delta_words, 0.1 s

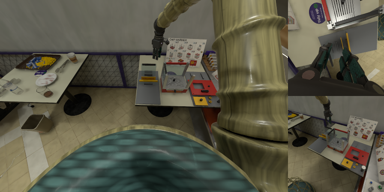R 111 481 776, 0 100 1, -55 1 -84, 34. Base. Camera 768, 0 81 58, 100 0 0

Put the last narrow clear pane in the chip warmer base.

R left 14 down 5 away 17 ccw 9 B500500500
